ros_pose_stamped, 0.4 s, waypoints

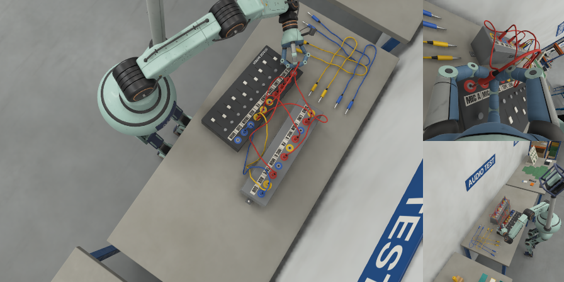R 421 426 975, 66 -71 -25, -68 -70 21, 9, tips 0 -17 131, 8 7 130, -7 6 131. Base. Camera 433 -218 2143, -11 17 -98, 84 54 0
pose: {position: {x: 0.4215, y: 0.4257, z: 0.9745}, orientation: {x: 0.754, y: -0.236, z: 0.531, w: 0.307}}
gripper: {position: 0.0086}
thumb: {thumb_x: 0.0000, thumb_y: -0.0171, thumb_z: 0.1314}
index: {index_x: 0.0078, index_y: 0.0071, index_z: 0.1298}
middle: {middle_x: -0.0075, middle_y: 0.0055, middle_z: 0.1309}
base: {forward: 0.0000, left: 0.0000, turn_left: 0.000}

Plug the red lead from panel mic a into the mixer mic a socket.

pose: {position: {x: 0.4250, y: 0.4243, z: 0.9691}, orientation: {x: 0.752, y: -0.225, z: 0.530, w: 0.321}}
gripper: {position: 0.0000}
thumb: {thumb_x: 0.0000, thumb_y: -0.0023, thumb_z: 0.1216}
index: {index_x: 0.0047, index_y: -0.0049, index_z: 0.1227}
middle: {middle_x: -0.0074, middle_y: -0.0046, middle_z: 0.1268}
